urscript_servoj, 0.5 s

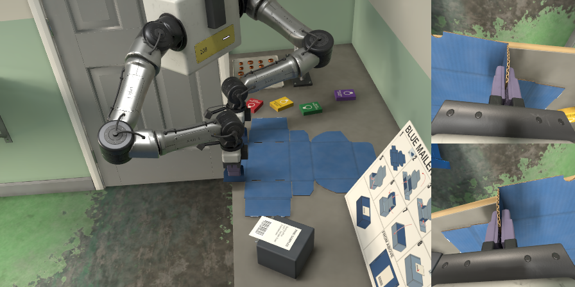R joints 42 60 -66 125 61 -87 25, 377 -279 867, 0 0 -100, -57 82 -1, 2. L joints 73 -3 -108 113 67 -82 156, 256 -108 867, 0 0 -100, -58 82 0, 2. Torso joints 359. Base. Camera 1118 -1065 1776, -58 56 -59, 75 66 -11
servoj([0.7394, 1.0553, -1.1530, 2.1765, 1.0654, -1.5206, 0.4368]) # right
rq_move(249) # right
servoj([1.2676, -0.0576, -1.8812, 1.9658, 1.1744, -1.4331, 2.7149]) # left
rq_move(249) # left
set_torso([0.359])
set_base([0.000, 0.000, 0.0000])

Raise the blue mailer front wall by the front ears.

servoj([0.6900, 1.1126, -1.1857, 2.3126, 1.0248, -1.5053, 0.6348]) # right
rq_move(195) # right
servoj([1.2616, -0.0530, -1.9159, 2.0620, 1.1428, -1.4438, 2.7085]) # left
rq_move(195) # left
set_base([0.000, 0.000, 0.0001])
